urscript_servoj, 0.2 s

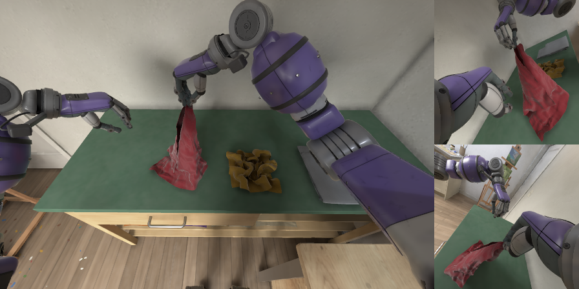R joints 70 13 -40 94 71 -84 -14, 457 75 466, 4 17 -98, 24 96 17, 0, tips 14 46 121, 16 58 125, 4 50 122, -13 51 122. L joints 27 44 9 106 85 -83 -36, 439 275 398, 19 -24 -95, -59 75 -31, 14, tips 13 -32 123, 24 -62 128, 4 -60 126, -12 -61 122. Torso joints 533. Base. Head 0 49. Camera 90 0 718, 66 0 -75, 0 -100 0
servoj([1.2255, 0.2220, -0.7042, 1.6491, 1.2434, -1.4717, -0.2527]) # right
rq_move(255) # right
set_thumb([0.014, 0.046, 0.121]) # right
set_index([0.016, 0.058, 0.125]) # right
set_middle([0.004, 0.050, 0.122]) # right
set_ring([-0.013, 0.051, 0.122]) # right
servoj([0.4761, 0.7730, 0.1580, 1.8514, 1.4766, -1.4464, -0.6269]) # left
rq_move(219) # left
set_thumb([0.013, -0.032, 0.123]) # left
set_index([0.024, -0.062, 0.128]) # left
set_middle([0.004, -0.060, 0.126]) # left
set_ring([-0.012, -0.061, 0.122]) # left
set_torso([0.533])
set_base([0.000, 0.000, 0.0000])
set_head([0.0006, 0.8514])

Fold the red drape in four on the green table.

servoj([1.2435, 0.2147, -0.6909, 1.6458, 1.2516, -1.4731, -0.2471]) # right
set_thumb([0.019, 0.067, 0.110]) # right
set_index([0.019, 0.038, 0.117]) # right
set_middle([0.004, 0.048, 0.121]) # right
set_ring([-0.013, 0.052, 0.122]) # right
servoj([0.4064, 0.7513, 0.2053, 1.8655, 1.4906, -1.4149, -0.6732]) # left
rq_move(212) # left
set_thumb([0.014, -0.032, 0.124]) # left
set_index([0.022, -0.063, 0.127]) # left
set_middle([0.004, -0.061, 0.126]) # left
set_ring([-0.012, -0.062, 0.122]) # left
set_base([0.000, 0.000, 0.0003])
